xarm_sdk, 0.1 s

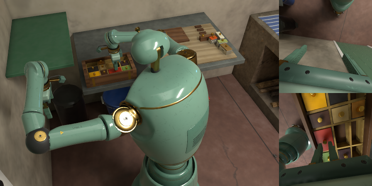R 528 -148 87, 0 0 -100, 82 -57 0, 18. L 455 349 228, 0 0 -100, -76 65 0, 110. Base. Camera -369 694 1124, 45 -53 -72, -77 -63 -2
right.set_servo_cartesian([527.8, -148.2, 86.9, 179.8, 0.1, 55.1])
right.set_gripper_position(139)
left.set_servo_cartesian([454.8, 348.6, 228.1, 179.8, 0.0, -130.2])
left.set_gripper_position(850)
base.move(0.0, 0.0, 0.0)

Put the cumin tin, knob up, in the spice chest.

right.set_servo_cartesian([504.3, -185.2, 104.0, 179.8, 0.1, 52.0])
left.set_servo_cartesian([454.6, 348.3, 228.3, 179.8, 0.0, -130.2])
base.move(-0.1, 0.1, 0.0)
